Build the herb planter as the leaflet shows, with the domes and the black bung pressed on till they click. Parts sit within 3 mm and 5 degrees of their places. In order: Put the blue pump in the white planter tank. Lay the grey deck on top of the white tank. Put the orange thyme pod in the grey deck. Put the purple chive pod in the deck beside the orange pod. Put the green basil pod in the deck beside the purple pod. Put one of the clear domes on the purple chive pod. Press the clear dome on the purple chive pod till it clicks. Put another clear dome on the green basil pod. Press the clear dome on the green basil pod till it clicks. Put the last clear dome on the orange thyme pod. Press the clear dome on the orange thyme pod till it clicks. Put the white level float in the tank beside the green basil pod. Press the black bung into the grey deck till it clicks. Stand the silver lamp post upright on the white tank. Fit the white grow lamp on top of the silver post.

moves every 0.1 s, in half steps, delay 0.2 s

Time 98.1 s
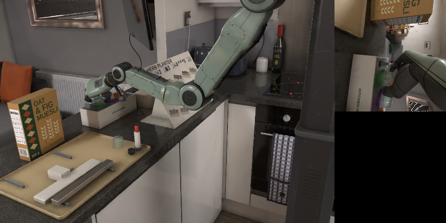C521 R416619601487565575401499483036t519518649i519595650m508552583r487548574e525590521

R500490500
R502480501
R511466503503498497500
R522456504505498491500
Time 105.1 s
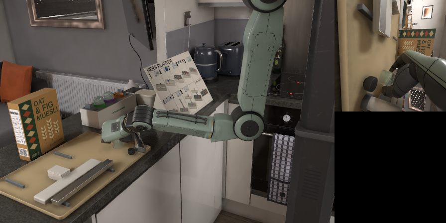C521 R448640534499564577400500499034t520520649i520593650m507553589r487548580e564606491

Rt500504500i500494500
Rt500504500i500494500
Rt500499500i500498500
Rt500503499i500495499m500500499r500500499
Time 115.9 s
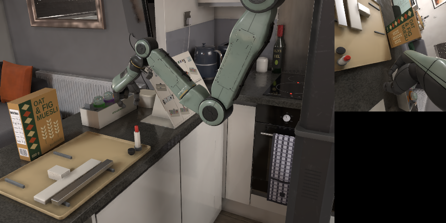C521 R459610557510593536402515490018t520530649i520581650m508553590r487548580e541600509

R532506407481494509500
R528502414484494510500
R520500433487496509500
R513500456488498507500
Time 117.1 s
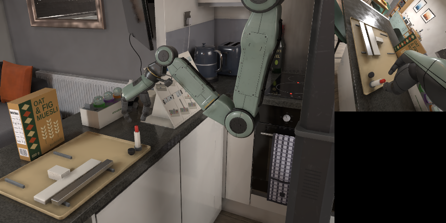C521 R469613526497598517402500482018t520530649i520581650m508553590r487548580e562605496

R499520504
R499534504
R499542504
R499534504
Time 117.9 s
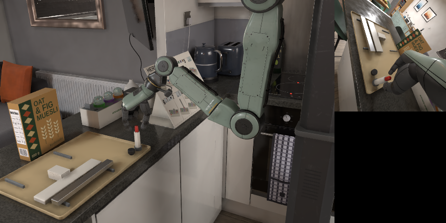C521 R468623528497599517402500482018t520530649i520581650m508553590r487548580e566606493

hold
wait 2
Rt500506500i501496500
Rt500507500i501494500
Rt500507500
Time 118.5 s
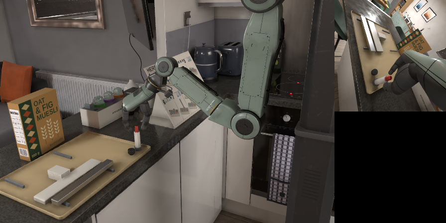C521 R468623528497598517402500482018t520530649i520581650m508553590r487548580e566606493

Rt500506500i500494500
Rt499505500i500495500
Rt499505500i500494500
Rt500506500i501494500
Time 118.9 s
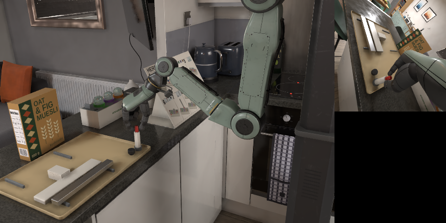C521 R468623528497598517402500482007t520538649i521575650m508553590r487548580e566606493

Rt501503499i501497499
Rt501509497i501492497m500500498r500500498
Rt502514495i502487495m500499496r500500496
Rt501516495i502485495
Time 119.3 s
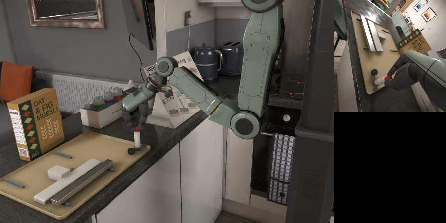C521 R468623528497598517402500482001t519542650i521571651m508553590r487548580e566606493

Rt502516495i503484495m500500496r500500496
R500494500m500500496r500500497
R500484500m500500496r500500497
R496472505502502501500m500500496r500501497
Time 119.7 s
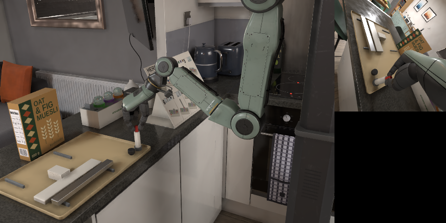C521 R468623528497598517402500482000t519543649i521570650m508552586r487548576e566606493

R488464513500504500500
R472460529500508500500m500500496r500501497
R453462553500514500500
R440464568500516500500m500501497r500501497
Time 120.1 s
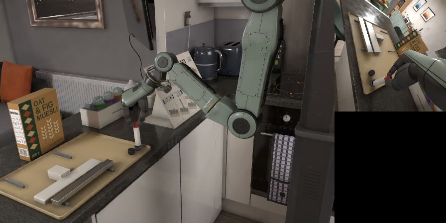C521 R468618528497598518401500483000t519543649i522570650m508552581r487549572e563605495

R436462573500514500500
R438460573500512500500
R440458574500510500500t503516495m500501499r500502499
R440460574502508501500
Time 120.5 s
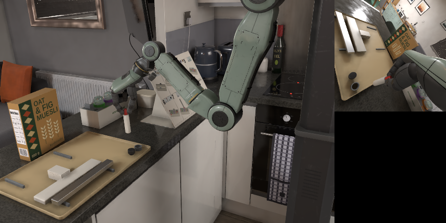C521 R455609543499598517400500494000t519543649i522570650m508553577r487550568e546602505

R438466575502506501500
R437472577
R437476577
R433482576501502502500
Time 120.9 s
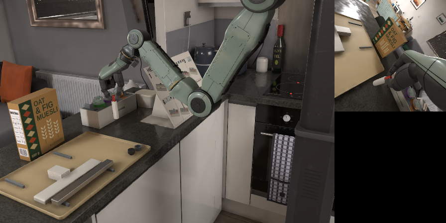C521 R441600560501599517400501500000t519543649i522570650m508554576r487552567e530593517

R431490575
R434498574
R438504569501498502500
R448510553
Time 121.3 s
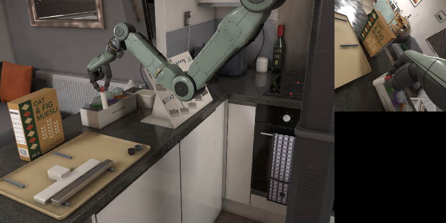C521 R427596577501599517400501502000t519543649i522570650m508554576r487552567e517582529

R467514534
R485516516
R495514503
R499510498
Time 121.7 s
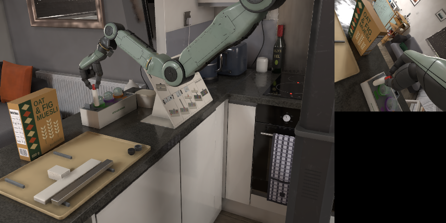C521 R416598589501599517400501501000t519543649i522570650m508554576r487552567e510571536

hold
R500502500
hold
hold
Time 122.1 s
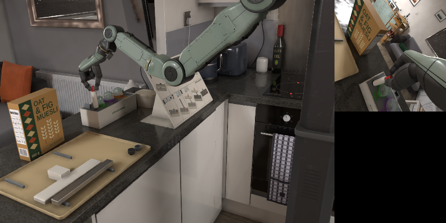C521 R415600590500599517400500501000t519543649i522570650m508554576r487552567e510572536

R502506499501500504500
R502514499500500508500
R500514500t504516495
R499510502
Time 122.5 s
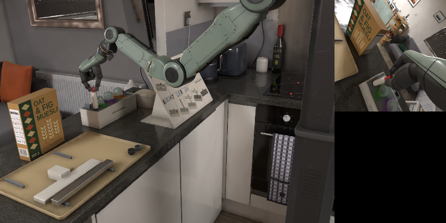C521 R415601589498598517400498501000t519543649i522570650m508554576r487552567e511573536

R500514500
R500518500
hold
hold
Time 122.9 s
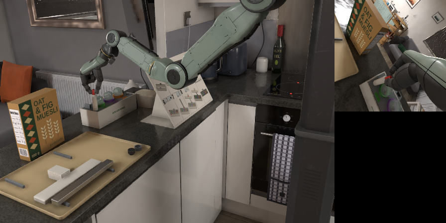C521 R415604590497598517400496501000t520543649i522570650m508554576r487552567e512574535

hold
R500512500
R498526499
R498536499501500498500
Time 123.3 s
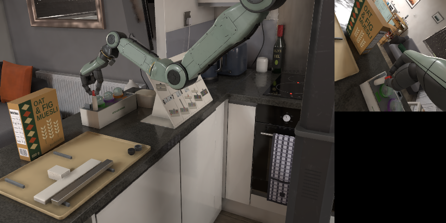C521 R415605590496598517400496501000t520543649i522570650m508554576r487552567e513575535

R500540500
R500544500
R500542500
R501532498
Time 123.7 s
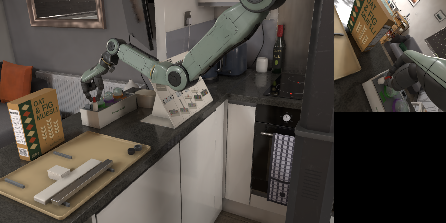C521 R415614590497598517400497501000t520543649i522570650m508554576r487552567e513576534

R501518498
R500508500
R500504500
R500502500
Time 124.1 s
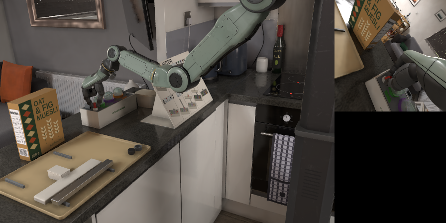C521 R415620590497598517400497501000t520543649i522570650m508554576r487552567e514577533

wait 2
Rt502508498i501492498
Rt500501500i500499500
Rt500499500i500501500
hold
Rt500499500i500501500
hold
Rt500495499i499505499m500500501r500500501
Rt500493499i499506499m500501504r500498505
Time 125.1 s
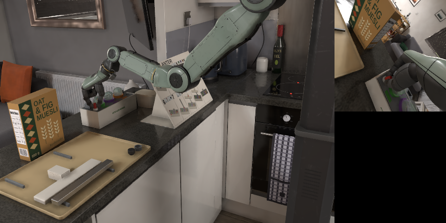C521 R415620590497598517400497501003t520541649i522572651m508554576r487552567e515577533

Rt500495500m500498508r500499506
Rt500498500i499502500m500496507r500499506
R500494500m500499507r500499506
R501484498m500500506r500498505
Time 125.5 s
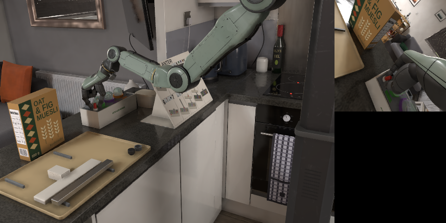C521 R415621590497598517400497501012t520535648i521578650m508554580r487551572e515577533

R501470496m500501504r500498504
R502456494m500500503
R508458481
R520478460498498499500r500500501
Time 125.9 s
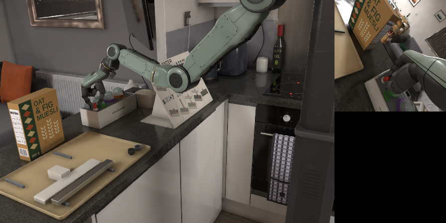C521 R415617589497598518400497501011t520535648i521578650m508552588r487549578e514577533

R535498439
R546508424498500499500
R551514415498500499500
R553518414496500499500
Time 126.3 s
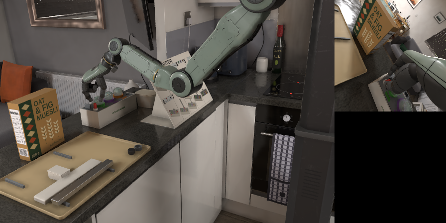C521 R418611583497598517400497500011t520535648i521578650m508552590r487548580e518582529

R556520417
R558520419496498499500
R558522419494498498500
R558524419
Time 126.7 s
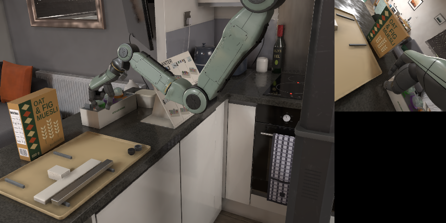C521 R431614562496599516400496500011t520535648i521578650m508552590r487548580e530593517

R559526422494500498500
R559528422
R559530422496498499500
R559530422496498499500
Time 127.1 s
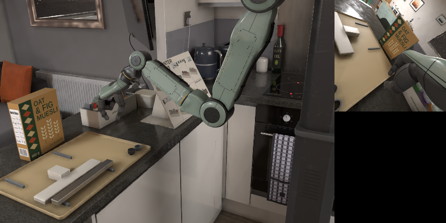C521 R444619544496599513400496500011t520535648i521578650m508552590r487548580e544601505

R555530427496500499500
R548528431496500499500
R536524442496500499500
R525518457
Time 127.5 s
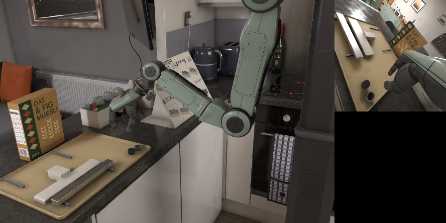C521 R457626527496599511400496499011t520535648i521578650m508552590r487548580e561605495

R513514477
R505512491
R501508498
hold
